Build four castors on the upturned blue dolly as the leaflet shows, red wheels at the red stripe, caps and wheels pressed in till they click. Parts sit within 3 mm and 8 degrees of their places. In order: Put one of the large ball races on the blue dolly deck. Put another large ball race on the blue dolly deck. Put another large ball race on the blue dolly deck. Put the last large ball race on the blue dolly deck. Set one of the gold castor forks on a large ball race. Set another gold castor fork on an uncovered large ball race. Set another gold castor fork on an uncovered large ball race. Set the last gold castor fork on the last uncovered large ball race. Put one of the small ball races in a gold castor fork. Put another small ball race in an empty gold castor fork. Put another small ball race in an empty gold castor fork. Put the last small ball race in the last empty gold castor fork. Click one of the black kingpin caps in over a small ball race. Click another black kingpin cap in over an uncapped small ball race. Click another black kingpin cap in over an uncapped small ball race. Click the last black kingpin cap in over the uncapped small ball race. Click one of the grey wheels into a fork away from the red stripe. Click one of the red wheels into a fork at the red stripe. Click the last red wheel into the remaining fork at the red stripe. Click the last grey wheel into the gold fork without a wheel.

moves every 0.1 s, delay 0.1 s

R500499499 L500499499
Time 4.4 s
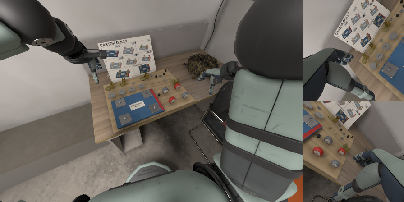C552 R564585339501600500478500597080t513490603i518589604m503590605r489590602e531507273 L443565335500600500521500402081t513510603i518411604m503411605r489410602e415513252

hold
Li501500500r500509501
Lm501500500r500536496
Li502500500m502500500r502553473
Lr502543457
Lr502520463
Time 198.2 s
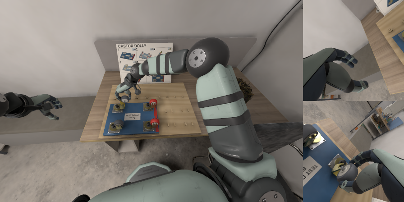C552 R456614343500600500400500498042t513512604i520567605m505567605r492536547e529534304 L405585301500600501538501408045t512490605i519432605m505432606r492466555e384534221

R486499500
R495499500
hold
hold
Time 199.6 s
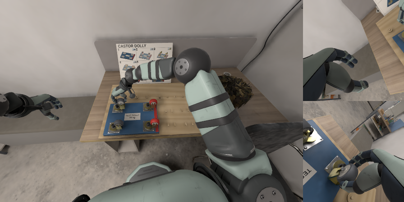C552 R452622343500600502400500496042t512512604i521566605m504567605r492536547e525540306 L405585301500600501538501408045t512490605i519432605m505432606r492466555e383534221

R501511499t503528493i498486498m500485496
R501508499t502522495i499489498m501488497
R501507499
R501509499t502526494i498487498m500487497
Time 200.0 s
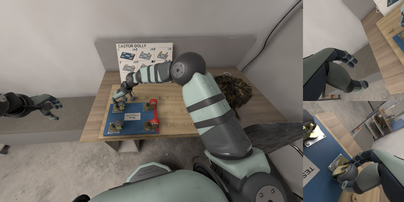C552 R452626343500600503400500496042t512511604i521566605m505567605r492536547e524542307 L405585301500600501538501408045t512490605i519432605m505432606r492466555e383534221

Rt503530492i498486498m500486496
R502507499t504533491i498485498m500485496
R502502499500498500500
R502497499500497500500
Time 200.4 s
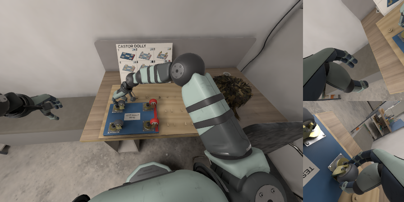C552 R451626344499600503400499495042t512511604i521566605m505567605r492536547e524542308 L405585301500600501538501408045t512490605i519432605m505432606r492466555e383534222

R502497499i498485497
hold
Rt502525495i498488498m500488497
R501498499t502523495i498489498
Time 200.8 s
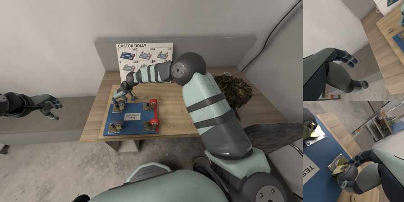C552 R452626343499600503400499493042t513512604i521566605m505567605r492536547e524542307 L405585301500600501538501408045t512490605i519432605m505432606r492466555e384534221

Rt501519497i498491499m500491498
Rt500507500i500497500m500497500
R501498499500500500500t500500499i501500500m500501500
Rt500500499
Rt500500499i500501500
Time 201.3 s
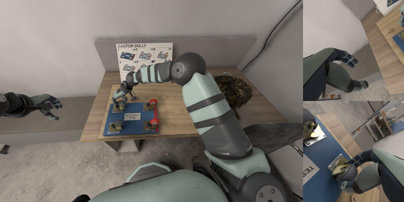C552 R452626343499600503400500493045t513510604i521567606m505568605r492536547e524542307 L405585301500600501538501408045t512490605i519432605m505432606r492466555e384534221

Rt500499500m500501500
R501497500t500498501i499503500m500503500
R501490500t500493501i499506500m500506500r500499502
R504481499t500494500i499506500m500506500r500498505
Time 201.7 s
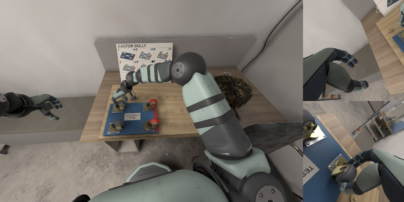C552 R452625344499600503400500493049t513508604i521570606m505570605r492536547e524542307 L405585301500600501538501408045t512490605i519432605m505432606r492466555e383534221

R516476496t500497500i500503500m500503500r500498505
R530475493i500501500r500499505e526477495
R542477491t500501500r500499504
R548479490499499500500
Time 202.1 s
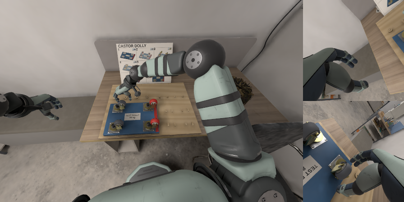C552 R460615342499600503400499493058t513503604i520574606m505575605r492534553e531534304 L405585301500600501538501408045t512490605i519432605m505432606r492466555e384534221

R549481490
R550482490499500499500r500500501
R550482490
R550482490
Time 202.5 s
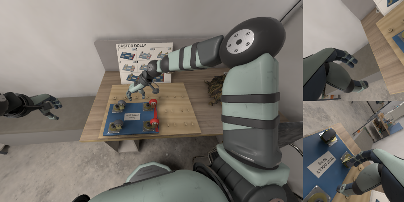C552 R484606337500600502400500493057t513504604i520574606m505575605r492534555e550521297 L405585301500600501538501408045t512490605i519432605m505432606r492466555e383534221

R550482490499500500500
R549482490
R545483491
R540486492
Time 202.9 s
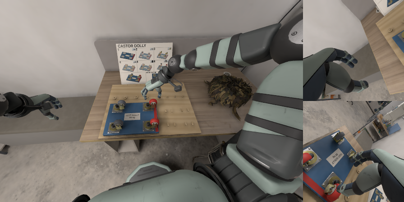C552 R502599334499600502400499493057t513504604i520574606m505575605r492534555e562516290 L405585301500600501538501408045t512490605i519432605m505432606r492466555e383534221

R531489494
R521492496
R511496498
hold
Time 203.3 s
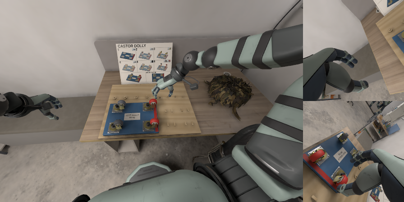C552 R513595332499600501400499493057t513504604i520574606m505575605r492534555e570513283 L405585301500600501538501408045t512490605i519432605m505432606r492466555e383534221

hold
hold
hold
hold
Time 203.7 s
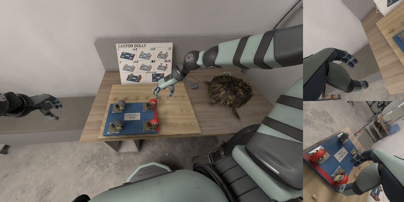C552 R514595332500600501400500493057t513504604i520574606m505575605r492534555e571513282 L405585301500600501538501408045t512490605i519432605m505432606r492466555e383534221

hold
hold
hold
hold
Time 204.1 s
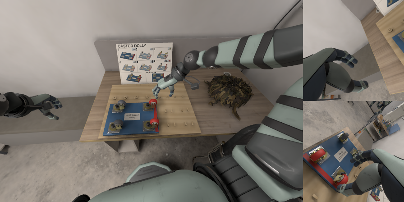C552 R514595332500600501400500493057t513504604i520574606m505575605r492534555e571513282 L405585301500600501538501408045t512490605i519432605m505432606r492466555e383534221

hold
hold
hold
hold
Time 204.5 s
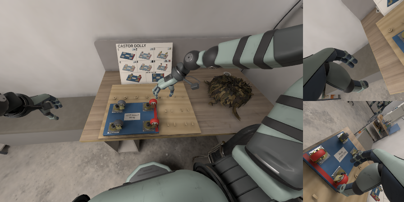C552 R514595332500600501400500493057t513504604i520574606m505575605r492534555e571513282 L405585301500600501538501408045t512490605i519432605m505432606r492466555e383534221

done
